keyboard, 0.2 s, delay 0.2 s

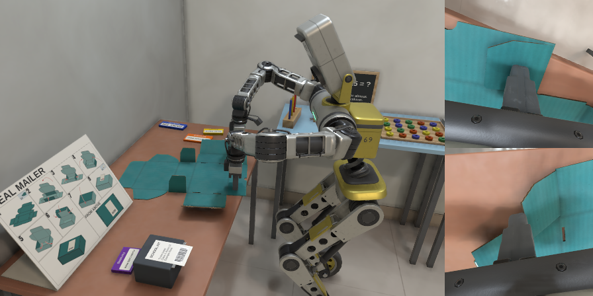R 77 743 1425, 0 100 2, -9 2 -100, 0. L 52 786 1163, 0 100 -1, -9 -1 -100, 0. Base. Camera 1565, 0 47 88, 100 0 0

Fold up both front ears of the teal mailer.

R> a3 f6 s27
